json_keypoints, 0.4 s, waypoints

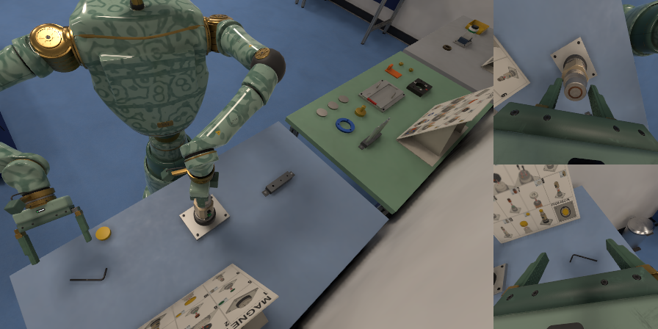R 551 -324 158, 81 13 -57, 15 -99 0, 110. L 515 52 168, -1 0 -100, -93 37 1, 50. Base. Camera 866 -15 855, -50 28 -82, 35 93 10
{"right": {"points": [453.1, -339.1, 226.6, 540.9, -259.9, 158.6, 560.5, -388.1, 158.3]}, "left": {"points": [516.2, 52.0, 288.1, 482.6, 65.2, 168.3, 548.0, 38.9, 167.8]}, "base": [0.0, 0.0, 0.000]}

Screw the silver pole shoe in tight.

{"right": {"points": [453.0, -339.0, 226.7, 540.9, -259.8, 158.7, 560.4, -388.1, 158.3]}, "left": {"points": [515.3, 52.0, 288.3, 506.0, 56.0, 168.3, 524.6, 48.5, 168.3]}}
